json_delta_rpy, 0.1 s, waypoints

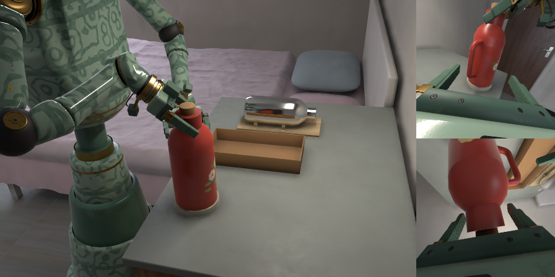R 415 -141 255, 71 19 -68, -26 97 0, 93. L 336 3 138, 41 -91 -1, -91 -41 0, 110. Base. Camera 736 -975 729, -28 81 -51, 95 29 -7

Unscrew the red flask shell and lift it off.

{"right": {"position": {"x": -1.2, "y": -0.3, "z": 1.3}, "rotation": {"roll": -1.5, "pitch": 4.5, "yaw": -0.1}}, "left": {"position": {"x": 0.9, "y": 0.8, "z": 0.8}, "rotation": {"roll": 0.7, "pitch": -0.3, "yaw": 0.0}}, "base": {"forward": 0.1, "left": -0.6, "turn_left": 0.0}}
